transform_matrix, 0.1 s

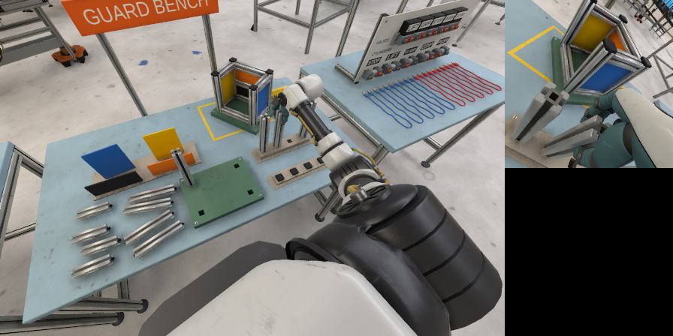R 517 -511 195, 0 0 -100, 99 -17 0, 29, tips 15 23 125, 23 67 126, 6 67 126, -9 40 66, -21 39 60. Base. Head -35 55. Camera 51 -47 766, 47 -33 -82, -57 -82 0
matrix: 0.168 0.986 -0.002 0.517 0.986 -0.168 0.003 -0.511 0.003 -0.002 -1.000 0.195; gripper: 0.029; thumb: 0.015 0.023 0.125; index: 0.023 0.067 0.126; middle: 0.006 0.067 0.126; ring: -0.009 0.040 0.066; little: -0.021 0.039 0.060
base: 0.000 0.000 0.000
head: -0.609 0.959

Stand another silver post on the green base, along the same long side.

matrix: 0.168 0.986 -0.001 0.517 0.986 -0.168 0.003 -0.511 0.003 -0.001 -1.000 0.195; gripper: 0.012; thumb: 0.014 0.026 0.125; index: 0.023 0.062 0.126; middle: 0.006 0.066 0.126; ring: -0.009 0.040 0.065; little: -0.021 0.039 0.059
head: -0.608 0.959
